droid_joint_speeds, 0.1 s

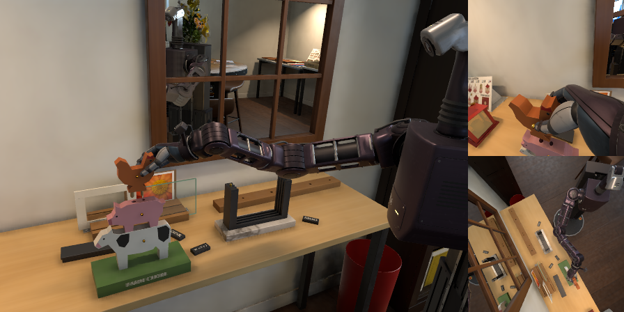R joints 66 11 -48 76 10 -72 111, 716 -12 313, 59 53 -61, 67 -74 0, 18, tips 12 27 106, 20 59 105, 3 58 104, -10 77 102, -23 78 91. Torso joints 711. Base. Camera 346 740 684, 17 -91 -37, -98 -21 6

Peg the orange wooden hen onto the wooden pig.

[-0.07, 0.08, -0.03, 0.08, 0.08, 0.11, -0.14, 0.96, 0.000, 0.000, 0.000, 0.000, 0.000, 0.000, 0.000, 0.000, 0.000, 0.000, 0.000, 0.000, 0.000, 0.000, 0.000, 0.000, 0.000, 0.000, 0.00]
